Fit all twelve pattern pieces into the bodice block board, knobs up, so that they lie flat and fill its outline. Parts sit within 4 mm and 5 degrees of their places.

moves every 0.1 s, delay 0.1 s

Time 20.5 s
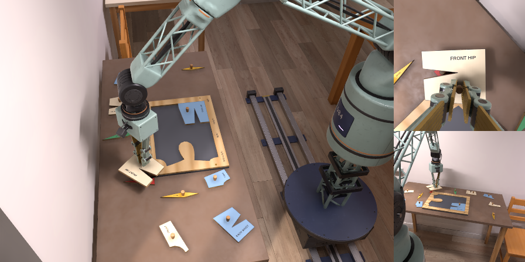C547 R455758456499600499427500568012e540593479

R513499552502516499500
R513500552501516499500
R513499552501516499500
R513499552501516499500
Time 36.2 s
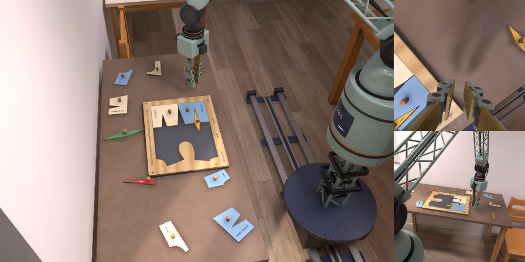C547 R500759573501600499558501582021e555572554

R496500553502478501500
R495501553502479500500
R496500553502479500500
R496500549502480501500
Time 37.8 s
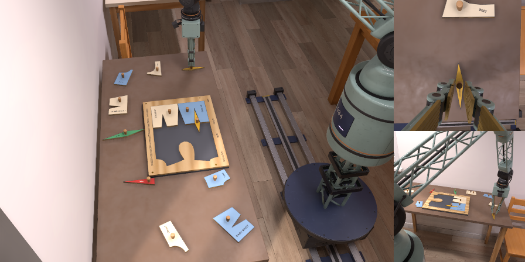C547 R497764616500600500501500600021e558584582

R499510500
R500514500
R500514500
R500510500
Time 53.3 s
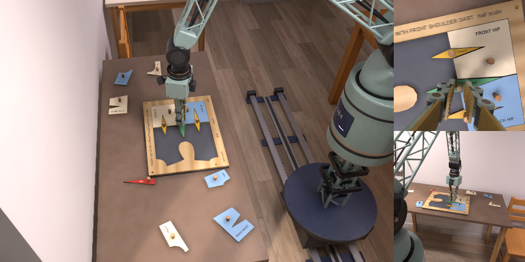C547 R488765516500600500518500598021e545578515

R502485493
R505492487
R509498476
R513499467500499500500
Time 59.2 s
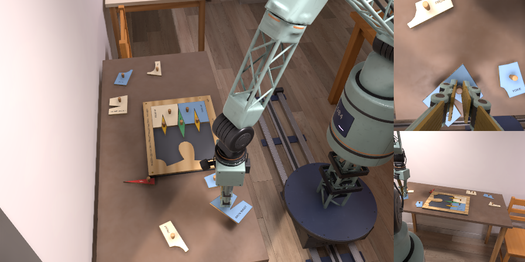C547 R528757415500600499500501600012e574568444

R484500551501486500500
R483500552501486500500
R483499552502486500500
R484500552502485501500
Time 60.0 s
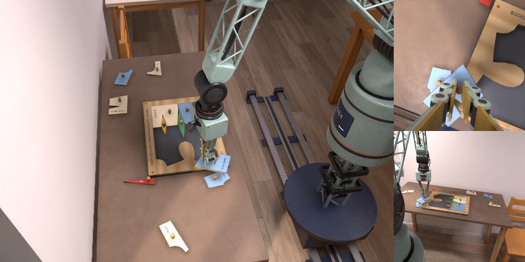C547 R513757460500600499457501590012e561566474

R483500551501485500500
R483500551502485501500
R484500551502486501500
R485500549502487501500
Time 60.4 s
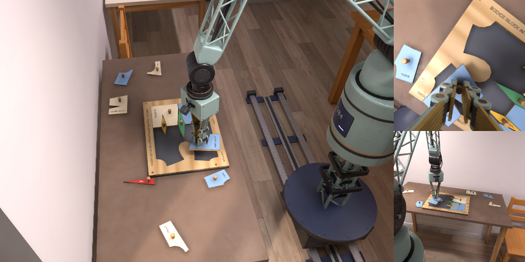C547 R506757483500600499437501578012e556566490

R487501543502489500500
R489503533502491500500
R492507522502494501500
R496512511501497501500
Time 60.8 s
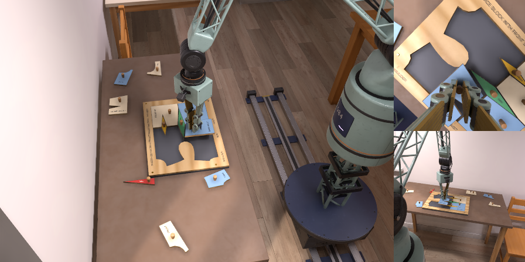C547 R501758500501600499426501567012e553568504

R499515504
R500515501501499501500
R500510500
R500505499
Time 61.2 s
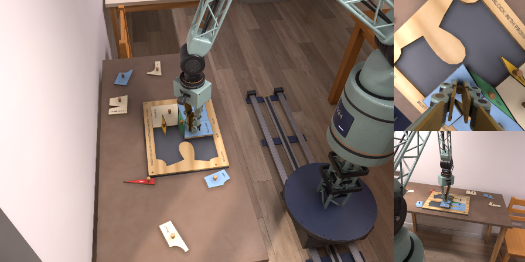C547 R500764502500600500424500565012e549572505

R500503500
hold
R500500500
hold
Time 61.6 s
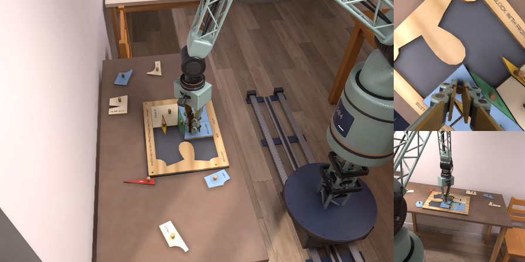C547 R500766502499600500424499565012e548573505

hold
R500501500
R500502500500501499500
R500504500500502499500
R500505500
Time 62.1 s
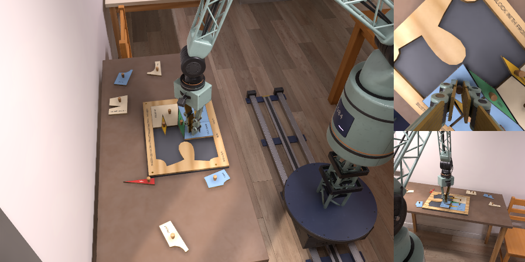C547 R500766502500600500424500565012e548574505

R500504501
R500503503
R499502505
R499502505
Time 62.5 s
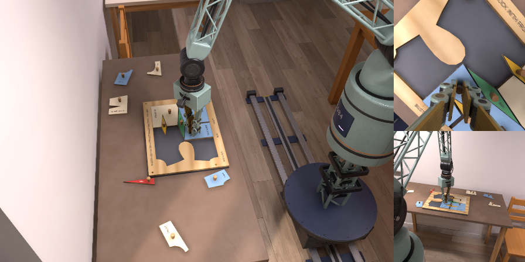C547 R500768502500600500425500566012e547575505

R500501505
R500501503
R500501502
hold
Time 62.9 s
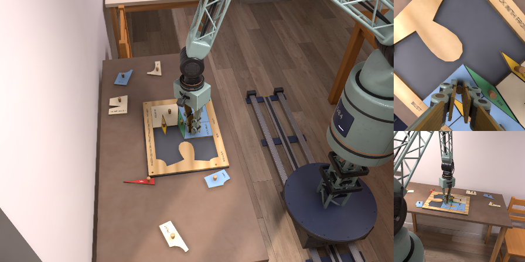C547 R500769504500600500425500566012e546576507

hold
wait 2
R500500500500500500510
R500500500500500500509
hold
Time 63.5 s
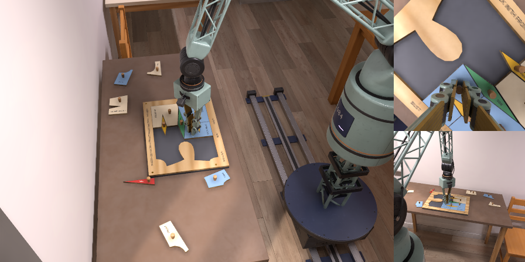C547 R500769505500600500425500566012e546576507

hold
R500498500
R500492500
R500484500
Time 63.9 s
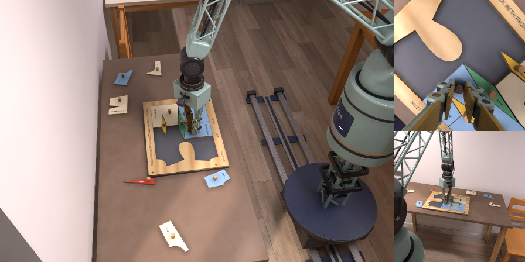C547 R500768505500600500425500566021e547575507

R499479500
R497480501
R492486505500500500500
R485494510
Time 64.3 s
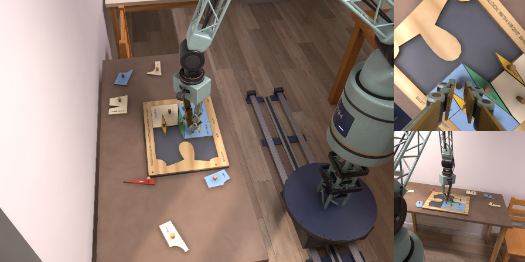C547 R499760505500600500425500566021e551570507

R475499515499500500500
R466500520
R459500524499501501500
R455500526499501502500
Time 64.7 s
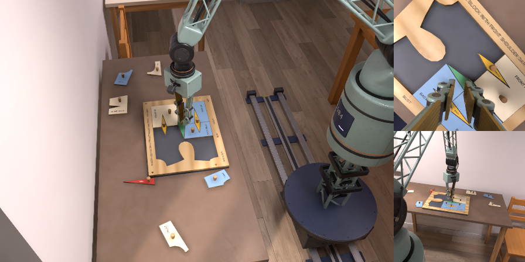C547 R491759510500600499425500566021e549572512

R454501527499501502500
R453501528499500503500
R454501528499500503500
R454500527499501503500
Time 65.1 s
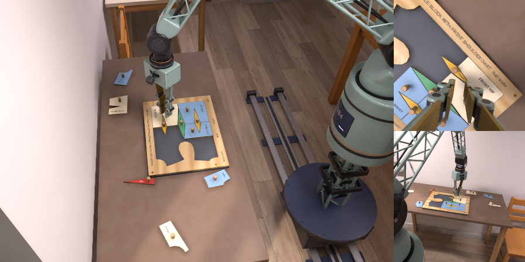C547 R469759523500600497426502567021e542581521

R454501527499501504500
R454501527
R453500528500501504500
R453501527499501504500
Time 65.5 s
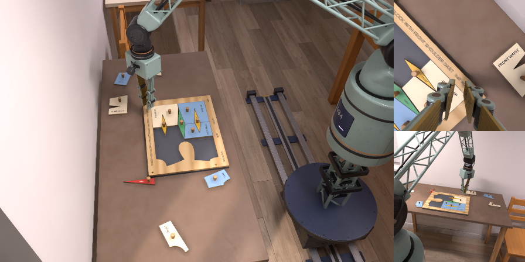C547 R449758535498600495426502567021e536593530

R454502527
R455501526500500504500
R458502524500501504500
R465503521500501504500
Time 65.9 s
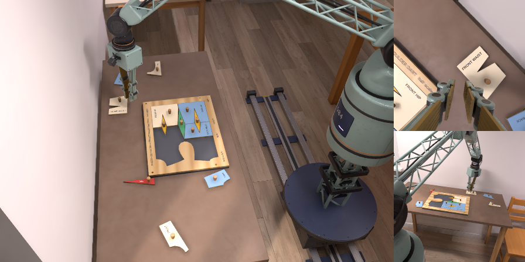C547 R429758546497600493427502568021e529610537

R473508515
R482510508500500503500
R492511504
R497510501
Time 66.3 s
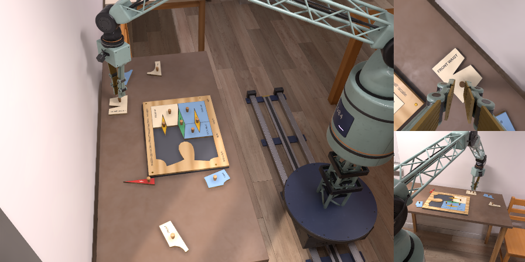C547 R417761553496600493427502568021e525624541

R499507500
R500503500
hold
R500500500500500501500
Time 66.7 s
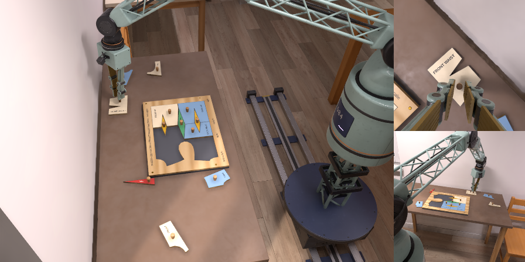C547 R416764554494600493427501568021e524625542

hold
R500500500
R500502500500500500515
R500506500
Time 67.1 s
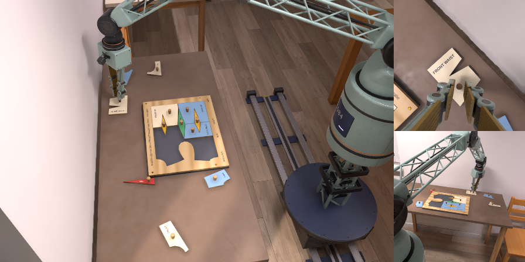C547 R416764554493600493427500568021e525625542

R500511500
R500514500
R500513500
R500509500
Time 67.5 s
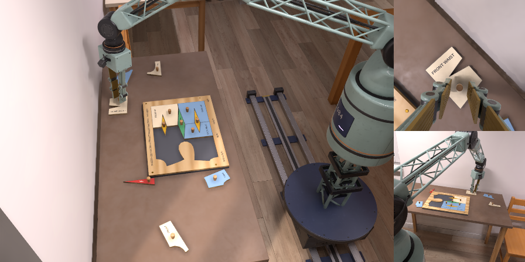C547 R416768554494600493427500568036e524627542

R500504500
hold
hold
R500500500500500500471
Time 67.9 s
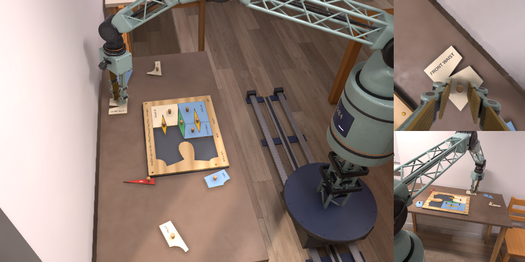C547 R416771554493600493427500568036e523629542

hold
hold
hold
hold
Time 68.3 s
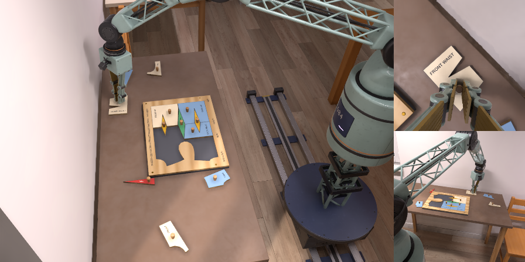C547 R416771554493600493427500568012e524629542

hold
R500498500
R500491500
R500483500
R500475500
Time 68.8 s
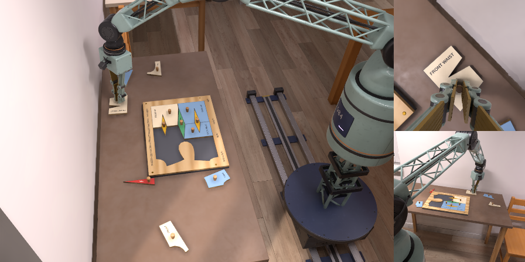C547 R416770554493600493427500568012e524628542

R502474498500501500500
R507477495500504499500
R512485489500508499500
R520493482500514499500
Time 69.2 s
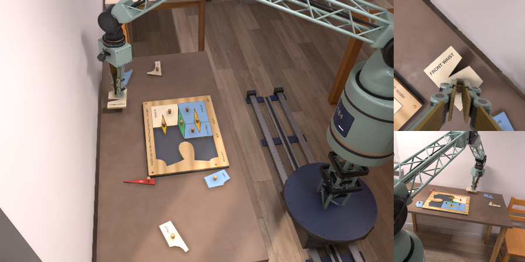C547 R418759553492599493429499570012e526619541

R528498476500519499500
R535499470500523499500
R539499466500525498500
R540499465500526498500
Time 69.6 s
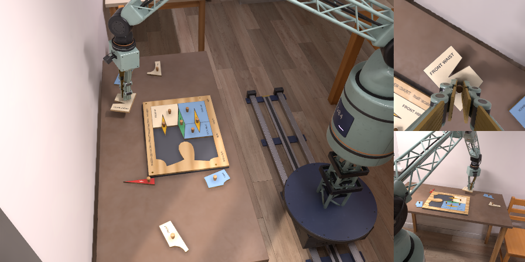C547 R429757543490599495451499587012e532603534

R540499466500526497500
R540499466499526497500
R540500465499527497500
R539500465499527497500
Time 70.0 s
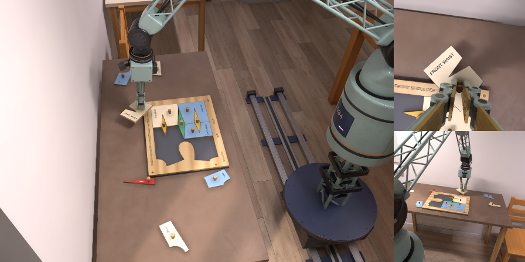C547 R447757528488599500490499600012e538588523

R539500466499526498500
R539499466500526498500
R539500466500526498500
R536500468499525497500
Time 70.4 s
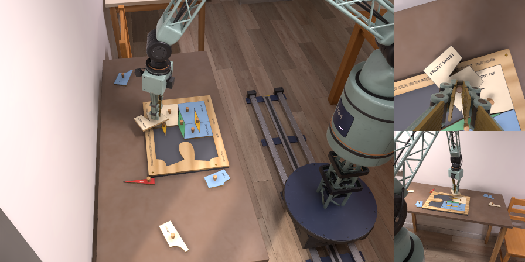C547 R464757512488599503531501595012e544578511

R532501472499522497500
R525503479499517498500
R516507486500511498500
R508512493499506498500
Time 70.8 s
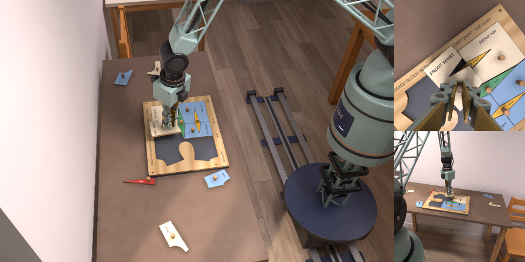C547 R478757500491599506561500580012e548573501

R503515497
R500514499
R499510499500500501500
R500506500
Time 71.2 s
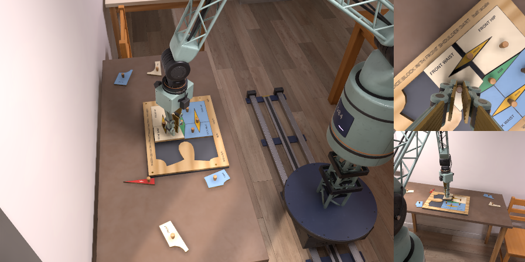C547 R481763498493600506565500576012e546577500

R501503500
hold
hold
hold
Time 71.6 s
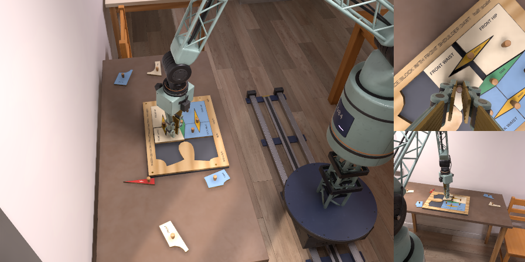C547 R481765498492600506565500576012e545578499

R499501501
R499503501
R499504501
R500504500
R500503502
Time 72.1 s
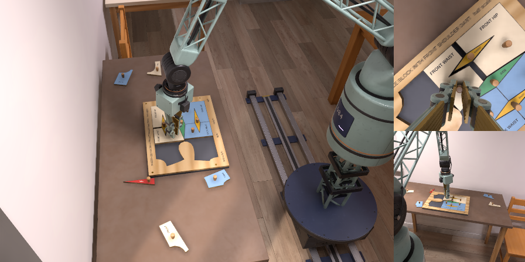C547 R480766498493600506565500576012e544579499

R499503504
R498502505
R498501505
R499501505
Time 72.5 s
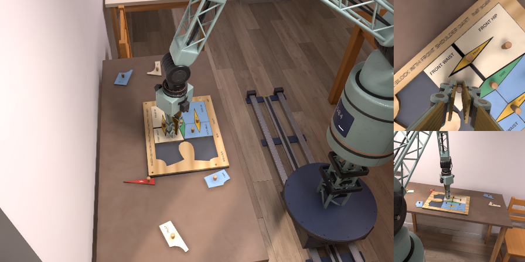C547 R480768500493600506565500576012e544580500

R499501504
R499501503
R500501501
hold
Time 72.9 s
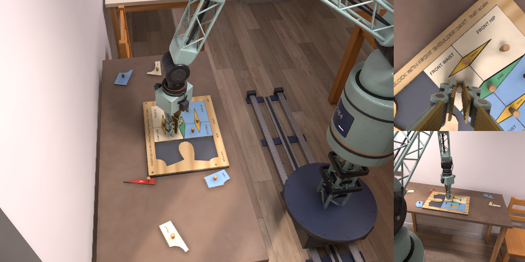C547 R480768501492600506565500576012e543581502

hold
R500500500500500500510
R500500500500500500509
hold
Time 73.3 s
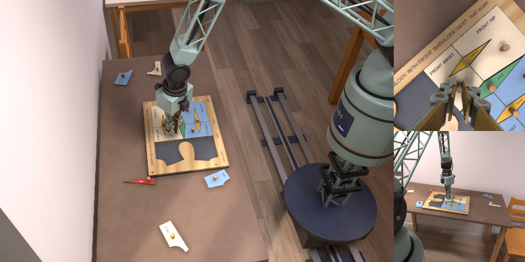C547 R480768501492599506565500576012e543581501

hold
R500498500
R500493500
R500486500
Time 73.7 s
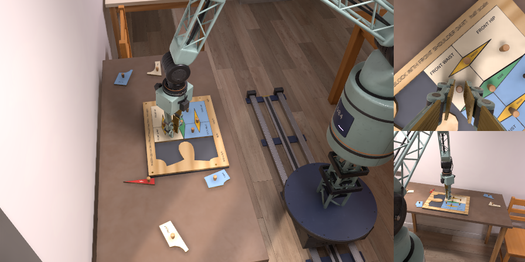C547 R480767501492599506565500576021e543581501

R500480500
R499480502
R496486506
R491493512
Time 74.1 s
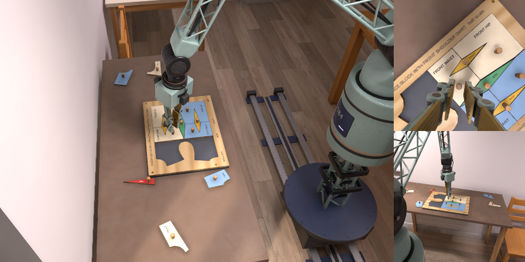C547 R479759502492599506565500576021e547575502

R485498521500500500500
R480500530
R475500537501500501500
R472500541
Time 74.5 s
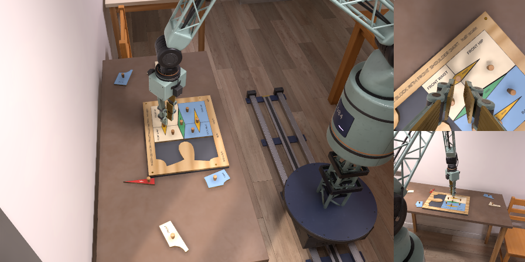C547 R472758513492599506565500576021e546576508

R471500542501499501500
R470501543501499502500
R470500543
R471500543502500502500
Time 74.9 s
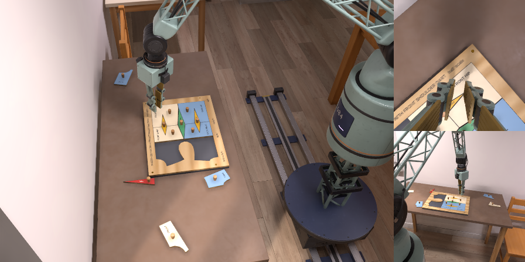C547 R459758531492599507564500577021e542582520

R470500543
R471501543502499503500
R471501543502499503500
R471500543
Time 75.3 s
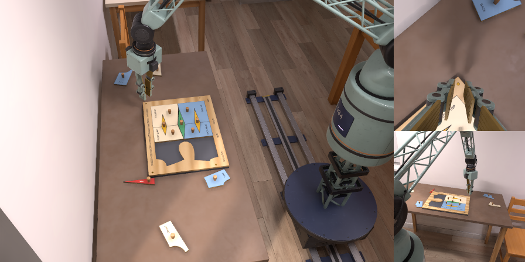C547 R448758548491599507563500578021e538590531

R470500543502500503500
R470501544
R470501543502499503500
R470501543502499503500
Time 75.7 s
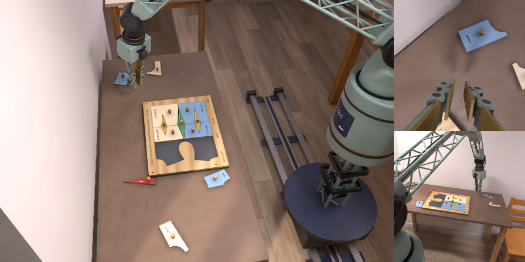C547 R435758567490599508563500578021e534601542

R470500542
R471500542502500503500
R474502538503499503500
R478504531
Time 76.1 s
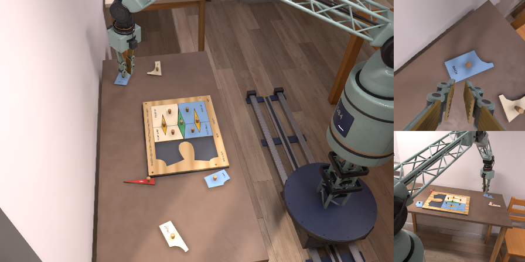C547 R420758587489599509562500579021e530615552

R483507522502500503500
R489511515
R495511507
R498509502
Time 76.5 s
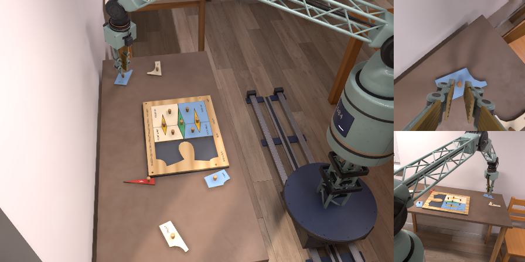C547 R414761596487599510562500579021e528627558

R500506500
R500503499
hold
hold
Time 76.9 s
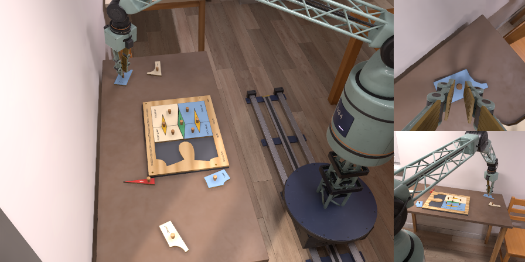C547 R414764596486598511562500579021e527628558

hold
R500505501500500500515
R500510501
R500515500
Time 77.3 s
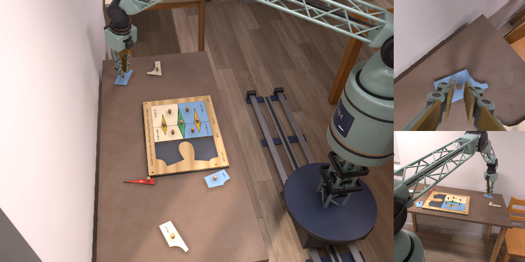C547 R414764596486598511562500579021e527628558

R500514500
R499510500
R500505500
R500502500
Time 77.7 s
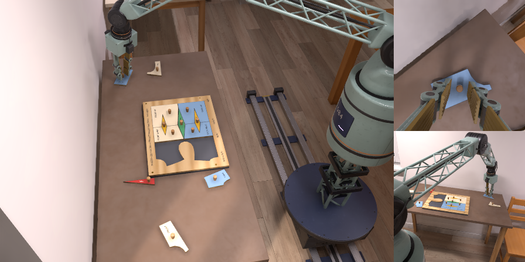C547 R414770596486598511562500579036e526632558

hold
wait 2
R500500500500500500471
hold
hold
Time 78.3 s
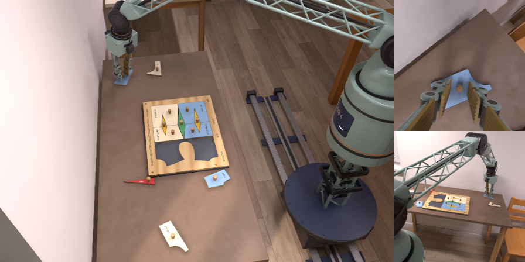C547 R414770596486598511562500579036e526633558

hold
hold
hold
R500497500
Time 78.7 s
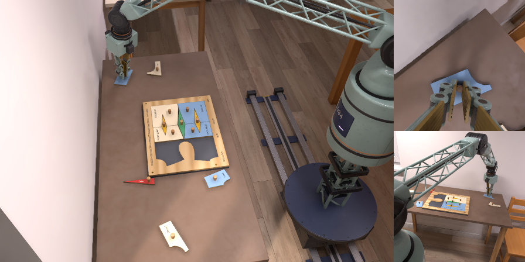C547 R414770597486598511562500579012e526633558

R500490500
R500481500
R500473500
R503473497500498500500
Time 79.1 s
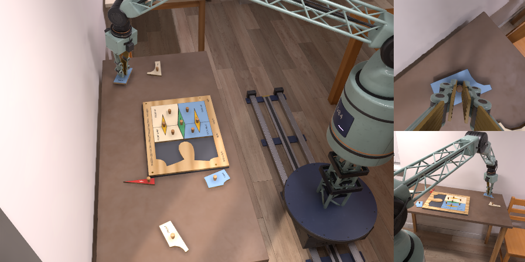C547 R414766597486598511562500579012e527629558

R507479492500496499500
R513487486500493499500
R519495479500489499500
R527499471500486499500
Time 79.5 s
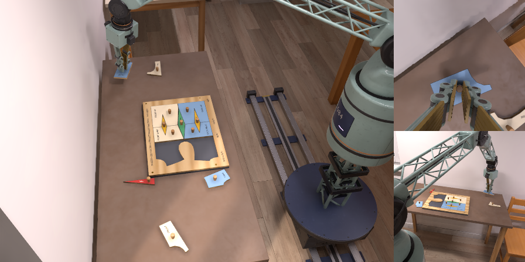C547 R417757593485598511556500583012e530618556

R532499465499483499500
R535499462499481498500
R535499461499480497500
R534500461498480497500
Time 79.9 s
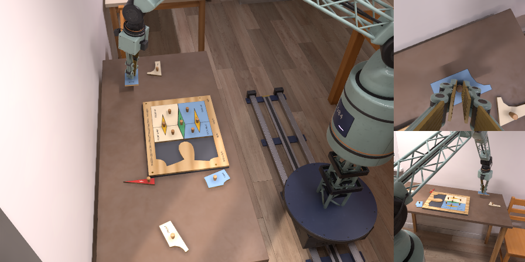C547 R430757579481598508534499594012e536601550

R535500461498481497500
R535500462498481497500
R535500461499480497500
R535500461499480498500
